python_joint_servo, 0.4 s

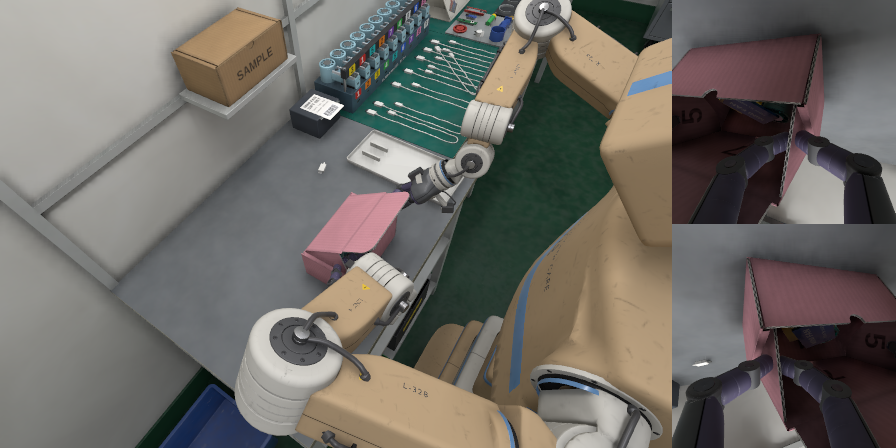R joints 109 24 -123 126 -36 -43 77, 444 -86 919, 62 38 -68, -27 92 27, 0, tips 0 -17 144, 0 -2 144. L joints 111 21 -124 127 -38 -44 85, 441 82 919, 64 -36 -68, 23 93 -28, 0, tips 0 18 145, 0 2 143. Torso joints 462. Base. Camera 179 406 1644, 37 -45 -81, -82 -56 -7
right.servo_j([1.909, 0.423, -2.141, 2.205, -0.630, -0.752, 1.351])
right.gripper.move(0.000)
right.move_thumb(0.000, -0.017, 0.144)
right.move_index(0.000, -0.002, 0.144)
left.servo_j([1.938, 0.359, -2.163, 2.211, -0.671, -0.776, 1.486])
left.gripper.move(0.000)
left.move_thumb(0.000, 0.018, 0.145)
left.move_index(0.000, 0.002, 0.143)
torso.move(0.462)
base.move(0.000, 0.000, 0.000)

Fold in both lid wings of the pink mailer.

right.servo_j([1.907, 0.420, -2.148, 2.205, -0.620, -0.758, 1.347])
right.move_thumb(0.000, -0.016, 0.143)
right.move_index(0.000, -0.006, 0.142)
left.servo_j([1.932, 0.359, -2.170, 2.209, -0.660, -0.785, 1.476])
left.move_thumb(0.000, 0.016, 0.144)
left.move_index(0.000, 0.006, 0.141)
